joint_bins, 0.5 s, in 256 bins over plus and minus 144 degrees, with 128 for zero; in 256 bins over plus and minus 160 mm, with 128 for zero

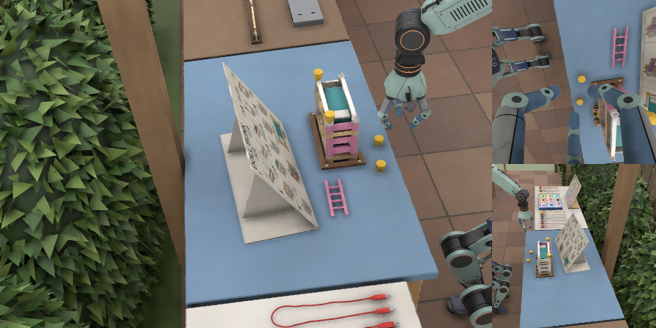R joints 15 -1 117 4 54 22, 350 -89 219, 0 0 -100, 78 -63 0, 46, tips 0 -31 146, 27 16 147, -27 16 146. Torso joints 196. Base. Camera 720 926 1164, 1 -70 -71, -99 8 -10

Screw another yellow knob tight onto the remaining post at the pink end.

130 132 127 128 126 96 82 128 128 128 128 128 128 128 128 128 128 128 128 128
